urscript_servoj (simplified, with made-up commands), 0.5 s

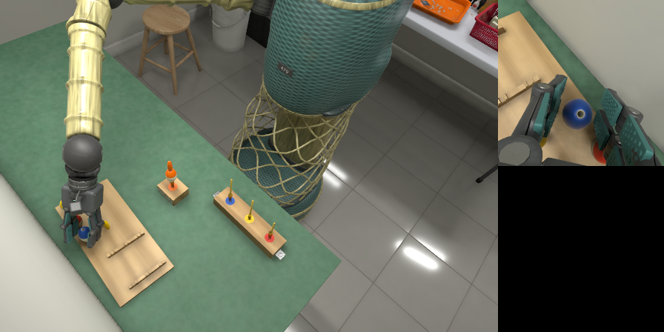R joints 101 27 65 81 -91 -42 26, 968 -27 860, 45 29 -85, 54 -84 0, 48. Torso joints 571. Base. Camera 1005 439 1735, -48 -30 -82, -67 73 13
servoj([1.7597, 0.4654, 1.1397, 1.4181, -1.5867, -0.7343, 0.4535])
rq_move(147)
set_torso([0.571])
set_base([0.000, 0.000, 0.0000])

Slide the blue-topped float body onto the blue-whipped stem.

servoj([1.7635, 0.4634, 1.1348, 1.4207, -1.5950, -0.7344, 0.4604])
rq_move(188)
